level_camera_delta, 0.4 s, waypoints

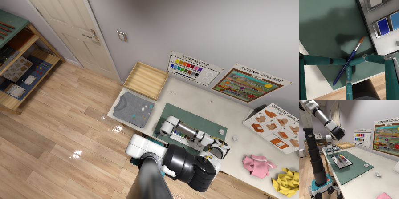R 121 1251 143, -1 100 0, 18 0 -98, 6, tips 0 -14 167, 6 4 168, -5 4 168. Base. Camera 2039, 0 93 36, 100 0 0

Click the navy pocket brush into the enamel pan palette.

R500501501500500500494t500507496i494496495m506496495 B500500500
